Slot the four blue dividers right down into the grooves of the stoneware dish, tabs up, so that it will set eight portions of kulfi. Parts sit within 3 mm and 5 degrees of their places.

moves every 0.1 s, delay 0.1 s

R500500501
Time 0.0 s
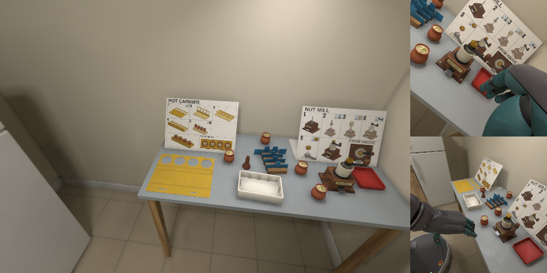C537 R675625328501600500510500599093t515490622i521603619m504605623r487605619l472601598e653583291

hold
Ri501500500r500493502l500498501
Ri502500500m501500500r500464501l501481507
Rm502500500r501442485l504457503
Rm502500500r503440464l509440482
Ri501500500r504463462l509453467
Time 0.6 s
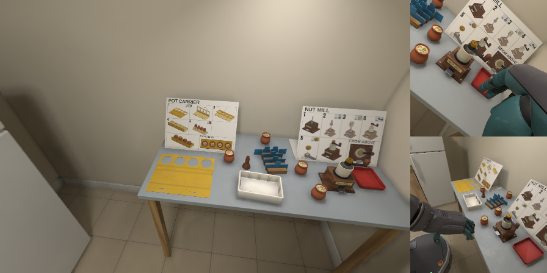C537 R675625328501600500510499599093t515490622i523603619m505605623r487569620l473581605e653584291

Rr503485473l507476471
Rl502494488
Rr500499495l501499498
Rl501499498 B496499500
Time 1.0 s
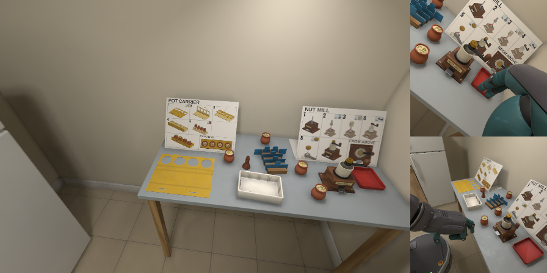C537 R675625328501600500510499599093t515490622i524603619m506605623r491532581l481533574e653584291

Rr500499498 B486495500
B479493500
Rl501500498 B481494500
Rr500500499
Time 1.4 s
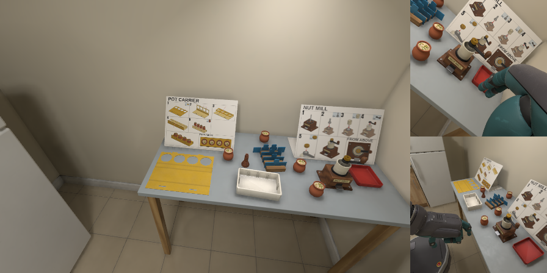C537 R675627326501600500511500599093t515490622i524603619m506605623r491531579l481532572e653585289

hold
hold
hold
hold
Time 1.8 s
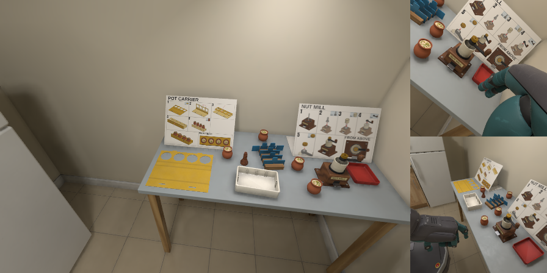C538 R674630329501600500510500600093t515490622i524603619m506605623r491531578l481532571e653589292

hold
hold
R496501508t500501500m500499500
R491502517t500504500i500497501m500496500
